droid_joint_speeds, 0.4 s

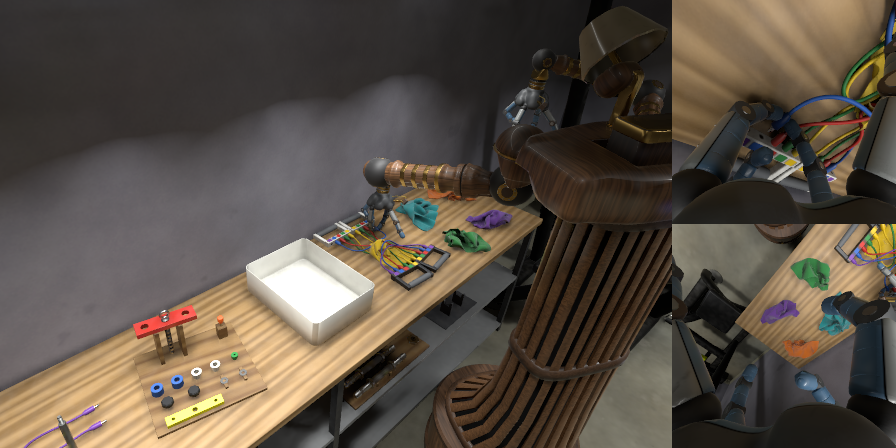R joints 47 107 -70 113 113 -100 44, 570 -152 526, 0 0 -100, 88 47 0, 163, tips 0 -148 155, 79 1 179, 0 35 132, -80 0 179. L joints 44 79 -111 74 83 -76 62, 728 371 24, -13 10 -99, -88 -48 7, 163, tips 0 149 155, 16 0 177, 0 -34 132, -13 0 177. Torso joints 398. Base. Camera -899 1087 1170, 80 -25 -54, -27 -96 5

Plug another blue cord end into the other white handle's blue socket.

[0.00, 0.00, 0.00, 0.00, 0.00, 0.00, 0.00, 0.17, 0.000, 0.000, 0.000, 0.000, 0.000, 0.000, 0.000, 0.000, 0.000, 0.000, 0.000, 0.000, -0.27, -0.01, -0.04, -0.33, 0.01, -0.21, 0.09, 0.16, 0.000, 0.000, 0.000, 0.000, 0.000, 0.000, 0.000, 0.000, 0.000, 0.000, 0.000, 0.000, 0.000, 0.000, 0.000, 0.000]
